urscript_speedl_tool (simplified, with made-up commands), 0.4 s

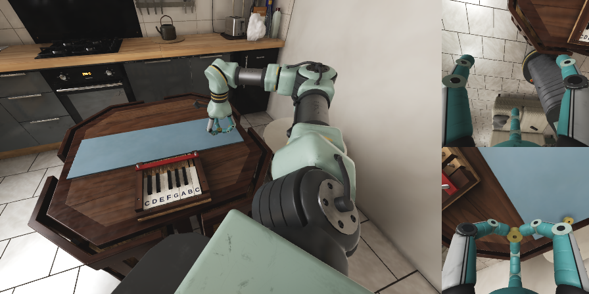R -5 449 573, 0 100 0, 68 0 73, 18, tips 0 -18 132, 14 7 131, -15 8 131. L -491 213 81, 0 100 0, 56 0 83, 142, tips 0 82 147, 71 -41 147, -71 -41 147. Base. Head -56 43. Camera 1293, 0 68 73, 100 0 0

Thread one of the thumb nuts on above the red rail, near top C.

right: speedl(in_tool([0.026, -0.224, 0.000, 0.01, -0.02, -1.79]), a=5)
right: rq_move(248)
right: set_thumb([0.000, 0.000, 0.000])
right: set_index([0.000, 0.000, 0.000])
right: set_middle([0.000, 0.000, 0.000])
left: speedl(in_tool([0.000, 0.000, 0.000, 0.00, 0.00, 0.00]), a=5)
left: rq_move(0)
left: set_thumb([0.000, 0.000, 0.000])
left: set_index([0.000, 0.000, 0.000])
left: set_middle([0.000, 0.000, 0.000])
set_base([0.000, 0.000, 0.000])
set_head([0.00, 0.00])
